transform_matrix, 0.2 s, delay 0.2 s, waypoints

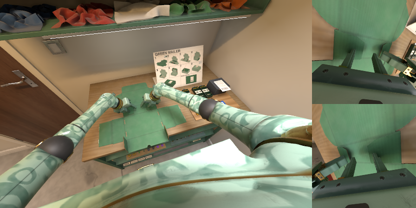R 538 -77 899, 19 48 -86, -2 -87 -50, 49. L 540 21 900, 16 -50 -85, -2 -86 50, 50. Base. Camera 96 -22 1515, 57 -18 -80, -30 -95 0
right matrix: 0.982 -0.020 0.186 0.538 -0.109 -0.868 0.484 -0.077 0.151 -0.495 -0.855 0.899; gripper: 0.049
left matrix: 0.987 -0.018 0.158 0.540 0.064 -0.864 -0.500 0.021 0.145 0.504 -0.852 0.900; gripper: 0.050
base: 0.000 0.000 0.000

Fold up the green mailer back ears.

right matrix: 0.983 -0.026 0.180 0.537 -0.110 -0.872 0.476 -0.084 0.145 -0.488 -0.861 0.928; gripper: 0.050
left matrix: 0.987 -0.023 0.161 0.540 0.060 -0.866 -0.496 0.028 0.151 0.499 -0.854 0.931
